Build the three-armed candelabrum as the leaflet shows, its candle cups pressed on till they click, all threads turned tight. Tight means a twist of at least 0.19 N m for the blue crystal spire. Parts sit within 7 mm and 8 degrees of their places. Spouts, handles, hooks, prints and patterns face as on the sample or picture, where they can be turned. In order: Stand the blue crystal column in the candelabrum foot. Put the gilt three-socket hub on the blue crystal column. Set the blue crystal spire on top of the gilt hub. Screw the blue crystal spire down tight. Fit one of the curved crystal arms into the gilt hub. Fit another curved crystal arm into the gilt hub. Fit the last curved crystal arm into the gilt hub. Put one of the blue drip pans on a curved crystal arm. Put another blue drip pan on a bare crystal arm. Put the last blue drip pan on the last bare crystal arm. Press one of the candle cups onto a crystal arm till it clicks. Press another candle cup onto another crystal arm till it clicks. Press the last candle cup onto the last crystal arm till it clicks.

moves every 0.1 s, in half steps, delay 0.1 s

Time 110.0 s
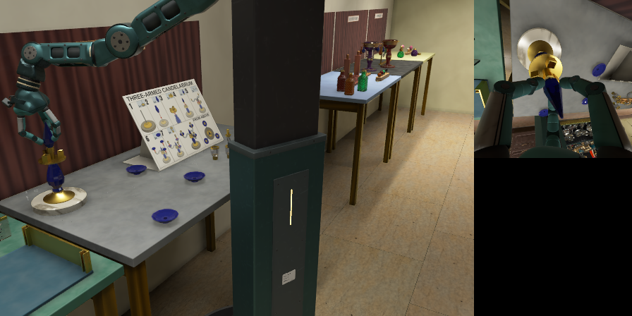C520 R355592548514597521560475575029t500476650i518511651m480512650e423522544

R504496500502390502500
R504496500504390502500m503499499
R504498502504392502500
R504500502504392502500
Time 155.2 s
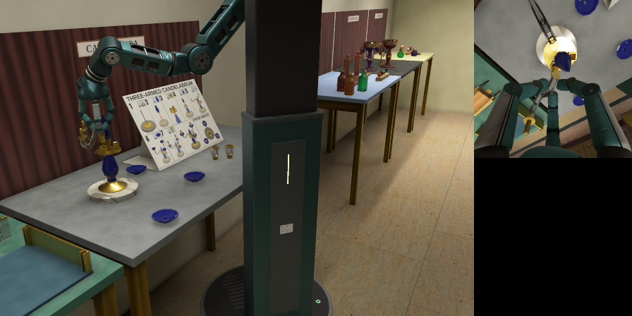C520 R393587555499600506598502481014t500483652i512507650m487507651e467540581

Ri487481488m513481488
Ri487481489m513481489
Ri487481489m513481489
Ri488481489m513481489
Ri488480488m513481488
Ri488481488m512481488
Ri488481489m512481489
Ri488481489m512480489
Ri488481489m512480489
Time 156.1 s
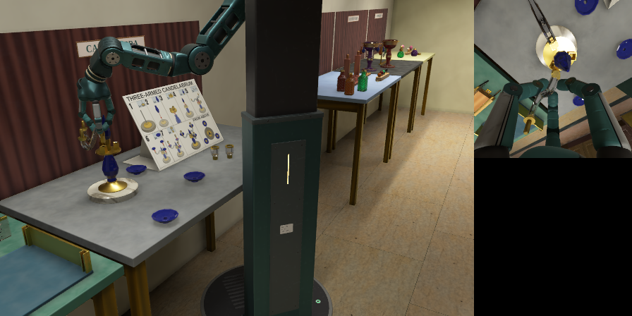C520 R393588555499600506598502481015t500483652i513507650m487508651e467540581

Ri488481489m512480488
Rt500526483i488481489m512480488
Ri488481489m512480488
R500504502498500502500i488481489m512480488
R498508502498502504500i488481489m512480489
R498510502i488481489m512480489
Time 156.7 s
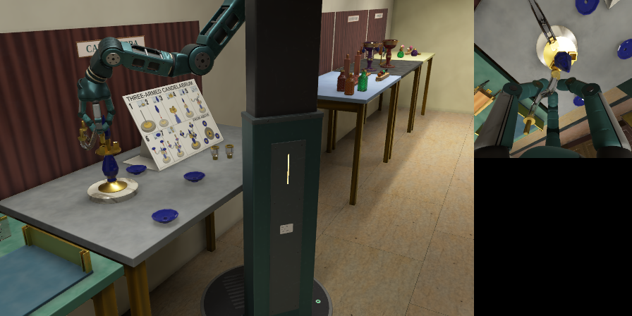C520 R393588555498600505598503480015t500483651i513507650m487508651e468541581

R500510500i488481489m512480489
R500512500500500502500i488481489m512480489
R500510500i488481489m512480489
R500510500i488481489m512480488
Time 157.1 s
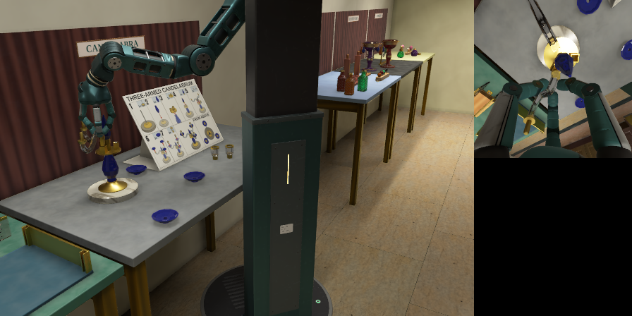C520 R392591555497600505598504480015t500483651i513507650m487508651e468541581

R502510500i488481489m512480488
R502512500i488481489m512480489
R500512500i488481489m512480489
R500512500i488481489m512480489
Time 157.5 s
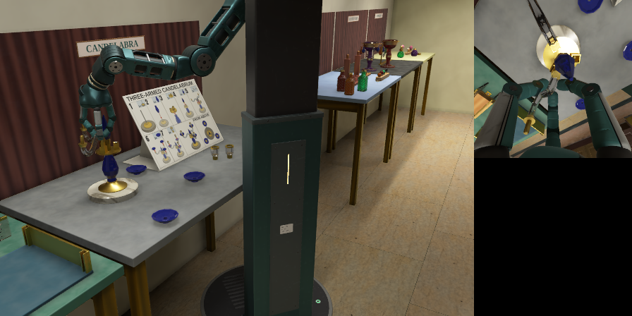C520 R393593555497600505598504480015t500483651i513507650m487508651e469542581

R500510502i488481489m512480489
R500510502t500527484i488481489m512480489
R500508500i488481490m512480489
R500506500i488481490m512480489
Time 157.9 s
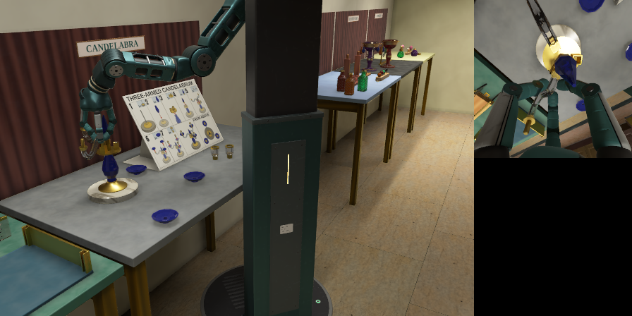C520 R393596555497600505598504480014t500483652i513507650m487508651e469542582

Ri488481489m512480488
Ri488481489m512480489
Ri488481489m512480489
Rt500524486i486485491m513485490
Rt500512494i494493496m506493496
Rt500499500i501500500m500500501
Rm499500500
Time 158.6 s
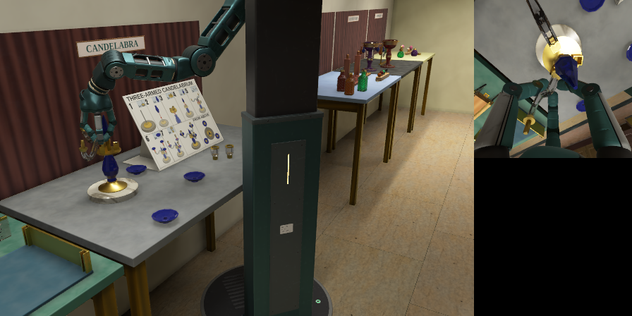C520 R393596555497600505598504480016t500482652i513508651m486508651e469542582

Rt500499500i501501500m499501500
R500492502t500499499i502501500m498501499
R500482502t500498499i504502500m497502499
R500462504500506500500t500491500i511506501m491505501
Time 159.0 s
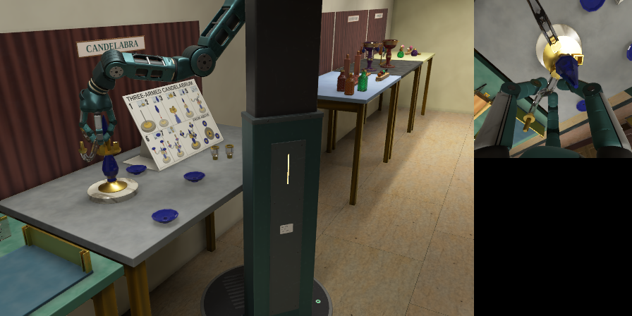C520 R393595555497600505598504480021t500479652i515509651m484509651e469542582

R501442506500512500500t500489500i512507501m489506501
R509426527498522500500m491505501
R518422561496534500500i505503501
R533440591496544500500t500499501
